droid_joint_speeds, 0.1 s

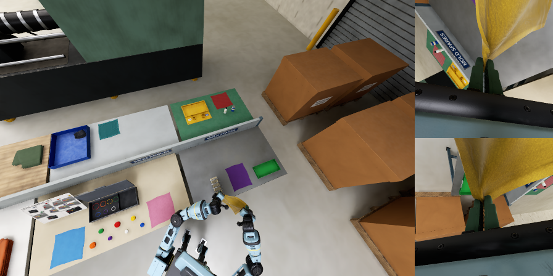R joints 121 23 -70 66 -110 94 -131, 632 -187 569, 62 1 -79, 14 98 12, 4. L joints 127 8 -80 56 -104 90 -58, 631 62 567, 61 -1 -79, -76 26 -59, 5. Torso joints 502. Base. Camera 458 172 1829, 42 16 -90, 46 -89 6

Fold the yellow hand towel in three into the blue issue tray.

[0.00, 0.01, 0.00, 0.01, 0.00, 0.00, 0.00, 0.94, 0.00, 0.00, 0.00, 0.00, 0.00, 0.00, 0.00, 0.94, 0.000, -0.004, -0.053, -0.12]
